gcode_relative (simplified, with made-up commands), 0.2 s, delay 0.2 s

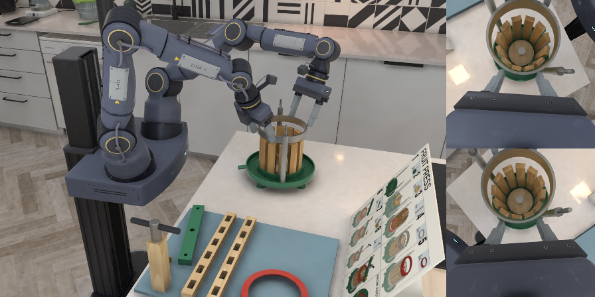R 478 -95 181, 26 32 -91, 78 -63 0, 69. L 579 31 182, -26 -32 -91, -78 62 0, 69. Base. Camera 643 -1261 789, -21 85 -49, 97 23 -1

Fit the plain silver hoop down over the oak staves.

T1 G91 G1 X-0.2 Y1.2 Z-6.7 A0.0 B0.0 C0.0 S68.0
T2 G91 G1 X-0.2 Y1.3 Z-5.5 A0.0 B0.0 C0.0 S68.1
